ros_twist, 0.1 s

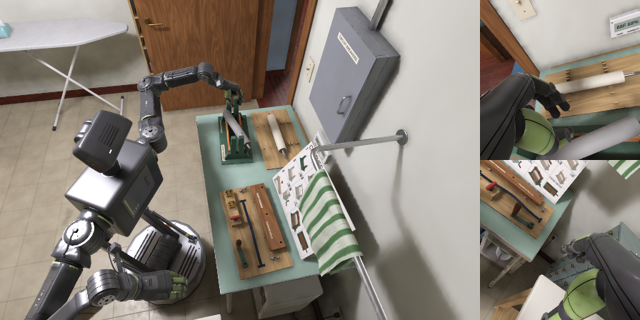R 339 -257 292, 1 0 -100, 82 57 1, 96, tips 15 -12 123, 21 106 124, 4 106 125, -13 107 122, -28 104 102. L 255 598 267, 23 -14 -96, -67 -74 -5, 21, tips 16 -32 124, 25 -69 126, 6 -67 125, -10 -40 66, -21 -39 59. Base. Camera 595 -357 1212, -17 56 -81, 94 34 3

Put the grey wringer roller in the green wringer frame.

right_twist: {linear: {x: 0.000, y: 0.000, z: 0.000}, angular: {x: 0.00, y: 0.00, z: 0.00}}
right_gripper: {position: 0.096}
right_thumb: {thumb_x: 0.000, thumb_y: 0.000, thumb_z: 0.000}
right_index: {index_x: 0.000, index_y: 0.000, index_z: 0.000}
right_middle: {middle_x: 0.000, middle_y: 0.000, middle_z: 0.000}
right_ring: {ring_x: 0.000, ring_y: 0.000, ring_z: 0.000}
right_little: {little_x: 0.000, little_y: 0.000, little_z: 0.000}
left_twist: {linear: {x: 0.000, y: 0.000, z: 0.000}, angular: {x: 0.00, y: 0.00, z: 0.00}}
left_gripper: {position: 0.055}
left_thumb: {thumb_x: 0.001, thumb_y: 0.001, thumb_z: 0.009}
left_index: {index_x: -0.006, index_y: -0.011, index_z: 0.001}
left_middle: {middle_x: -0.003, middle_y: -0.050, middle_z: 0.001}
left_ring: {ring_x: 0.000, ring_y: 0.000, ring_z: 0.000}
left_little: {little_x: 0.000, little_y: 0.000, little_z: 0.000}
cmd_vel: {linear: {x: 0.000, y: 0.000}, angular: {z: 0.00}}
